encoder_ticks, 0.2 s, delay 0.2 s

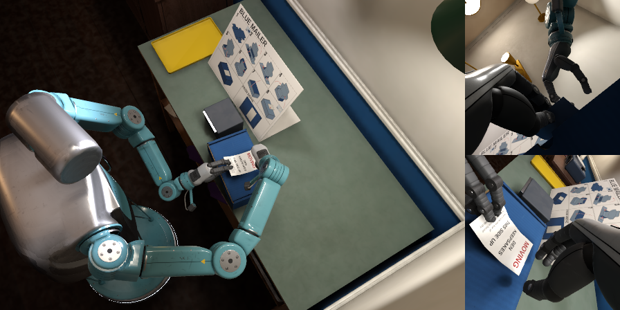R joints 78 33 -67 73 92 -63 -47, 601 -144 130, 12 -2 -99, 25 97 1, 36, tips 15 22 125, 21 72 125, 4 72 125. L joints 52 -1 -104 77 -66 -91 110, 505 -91 106, 95 -12 -28, -27 3 -96, 0, tips 16 -42 122, 21 -51 125, 5 -51 125. Torso joints 289. Base. Camera 250 -521 1407, 21 33 -92, 86 -51 1
2937,2427,1281,2878,3093,1327,1518,36,15,22,125,21,72,125,4,72,125,2643,2041,870,2922,1295,1016,3295,0,16,-42,122,21,-51,125,5,-51,125,289,0,0,2048

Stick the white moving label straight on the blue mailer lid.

2899,2381,1259,2886,3038,1381,1564,36,15,21,124,21,73,125,4,72,125,2636,2026,874,2908,1294,1009,3287,0,25,-73,104,18,-26,111,5,-43,120,289,0,0,2048
